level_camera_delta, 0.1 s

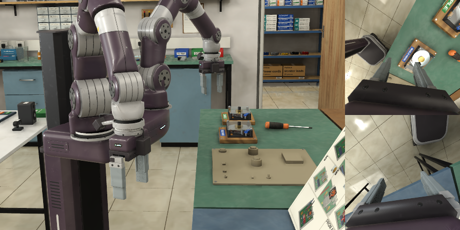R -102 390 966, 0 100 0, 41 0 91, 94. L 156 337 1855, 0 100 0, 96 0 28, 59. Base. Camera 529, 0 23 97, 100 2 0

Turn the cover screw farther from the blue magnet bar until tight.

done
